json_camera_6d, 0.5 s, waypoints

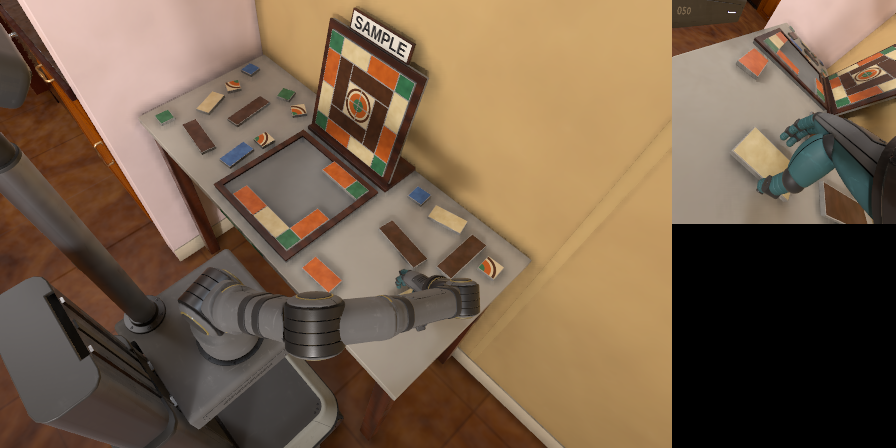R 171 169 1006, -1 56 83, -47 -74 49, 59, tips 12 4 105, 18 75 105, 3 75 105. Base. Camera 960, 1 -56 -83
{"arm": {"position": [0.171, 0.169, 1.006], "rotation": [-0.884, 0.383, -0.269, -0.468, -0.736, 0.489], "gripper": 0.059, "thumb": [0.012, 0.004, 0.105], "index": [0.018, 0.075, 0.105], "middle": [0.003, 0.075, 0.105]}, "base": [0.000, 0.000, 0.000]}

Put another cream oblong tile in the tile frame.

{"arm": {"position": [0.170, 0.179, 1.021], "rotation": [-0.884, 0.382, -0.267, -0.466, -0.736, 0.490], "gripper": 0.043, "thumb": [0.012, 0.014, 0.105], "index": [0.018, 0.065, 0.105], "middle": [0.003, 0.065, 0.105]}, "base": [0.000, 0.000, 0.000]}
